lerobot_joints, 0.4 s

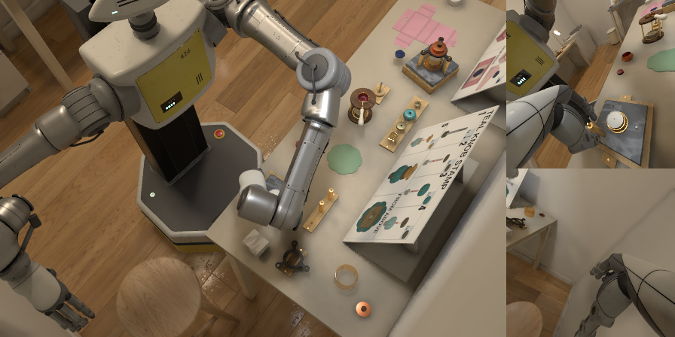R joints -29 78 62 131 90 -88 24, 385 -554 243, 0 0 -100, 100 0 0, 104, tips 9 -10 133, 25 112 135, 7 113 135, -11 113 131. L joints 102 17 -101 75 -49 97 34, 465 -55 73, 0 0 -100, 83 -56 0, 23, tips 15 -31 134, 25 -70 135, 7 -70 135, -11 -43 71. Torso joints 606. Base. Camera 888 -371 1301, -36 26 -89, 71 70 -8
{"right_j1.pos": -29.2, "right_j2.pos": 77.7, "right_j3.pos": 61.7, "right_j4.pos": 130.7, "right_j5.pos": 89.5, "right_j6.pos": -87.5, "right_j7.pos": 24.2, "right_grip.pos": 100, "right_thumb_x.pos": 8.8, "right_thumb_y.pos": -10.0, "right_thumb_z.pos": 133.1, "right_index_x.pos": 24.9, "right_index_y.pos": 112.2, "right_index_z.pos": 134.9, "right_middle_x.pos": 6.5, "right_middle_y.pos": 112.7, "right_middle_z.pos": 135.3, "right_ring_x.pos": -11.4, "right_ring_y.pos": 113.1, "right_ring_z.pos": 131.4, "left_j1.pos": 101.7, "left_j2.pos": 17.4, "left_j3.pos": -101.0, "left_j4.pos": 74.6, "left_j5.pos": -49.0, "left_j6.pos": 97.0, "left_j7.pos": 33.8, "left_grip.pos": 22, "left_thumb_x.pos": 15.4, "left_thumb_y.pos": -31.4, "left_thumb_z.pos": 134.1, "left_index_x.pos": 25.5, "left_index_y.pos": -70.2, "left_index_z.pos": 135.1, "left_middle_x.pos": 6.9, "left_middle_y.pos": -70.5, "left_middle_z.pos": 135.4, "left_ring_x.pos": -10.8, "left_ring_y.pos": -43.4, "left_ring_z.pos": 71.0, "t1.pos": 606.2, "forward.pos": 0.0, "left.pos": 0.0, "turn_left.pos": 0.0}

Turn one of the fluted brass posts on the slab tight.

{"right_j1.pos": -29.2, "right_j2.pos": 77.7, "right_j3.pos": 61.8, "right_j4.pos": 130.7, "right_j5.pos": 89.5, "right_j6.pos": -87.6, "right_j7.pos": 24.1, "right_grip.pos": 100, "right_thumb_x.pos": 8.8, "right_thumb_y.pos": -9.9, "right_thumb_z.pos": 133.1, "right_index_x.pos": 24.9, "right_index_y.pos": 112.2, "right_index_z.pos": 134.9, "right_middle_x.pos": 6.5, "right_middle_y.pos": 112.7, "right_middle_z.pos": 135.4, "right_ring_x.pos": -11.4, "right_ring_y.pos": 113.0, "right_ring_z.pos": 131.4, "left_j1.pos": 96.4, "left_j2.pos": 30.3, "left_j3.pos": -99.9, "left_j4.pos": 84.6, "left_j5.pos": -38.0, "left_j6.pos": 72.0, "left_j7.pos": 73.2, "left_grip.pos": 14, "left_thumb_x.pos": 16.4, "left_thumb_y.pos": -35.4, "left_thumb_z.pos": 134.1, "left_index_x.pos": 25.5, "left_index_y.pos": -66.2, "left_index_z.pos": 135.1, "left_middle_x.pos": 6.9, "left_middle_y.pos": -65.5, "left_middle_z.pos": 135.4, "left_ring_x.pos": -10.8, "left_ring_y.pos": -43.4, "left_ring_z.pos": 71.1, "t1.pos": 606.2, "forward.pos": 0.0, "left.pos": 0.0, "turn_left.pos": 0.0}
